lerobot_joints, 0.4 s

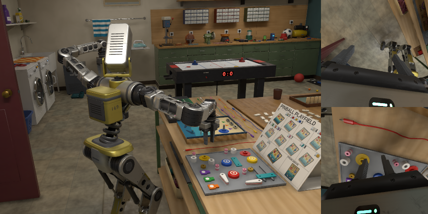R joints 106 104 -117 122 -99 82 -58, 277 -436 85, 0 0 -100, 98 -21 0, 39. L joints 21 124 -7 104 125 -97 8, 294 448 359, 0 0 -100, 0 -100 0, 110. Torso joints 364. Base. Camera -912 -1145 748, 71 63 -32, 65 -76 -3
{"right_j1.pos": 106.0, "right_j2.pos": 103.5, "right_j3.pos": -116.9, "right_j4.pos": 122.2, "right_j5.pos": -99.4, "right_j6.pos": 82.4, "right_j7.pos": -57.7, "right_grip.pos": 35, "left_j1.pos": 20.7, "left_j2.pos": 124.4, "left_j3.pos": -6.9, "left_j4.pos": 103.8, "left_j5.pos": 125.4, "left_j6.pos": -97.2, "left_j7.pos": 7.5, "left_grip.pos": 100, "t1.pos": 364.3, "forward.pos": 0.0, "left.pos": 0.0, "turn_left.pos": 0.0}

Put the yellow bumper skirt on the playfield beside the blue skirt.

{"right_j1.pos": 102.9, "right_j2.pos": 116.3, "right_j3.pos": -117.5, "right_j4.pos": 127.8, "right_j5.pos": -104.4, "right_j6.pos": 80.9, "right_j7.pos": -61.2, "right_grip.pos": 35, "left_j1.pos": 20.6, "left_j2.pos": 124.4, "left_j3.pos": -6.9, "left_j4.pos": 103.8, "left_j5.pos": 125.4, "left_j6.pos": -97.1, "left_j7.pos": 7.6, "left_grip.pos": 100, "t1.pos": 364.5, "forward.pos": 0.0, "left.pos": 0.0, "turn_left.pos": 0.0}
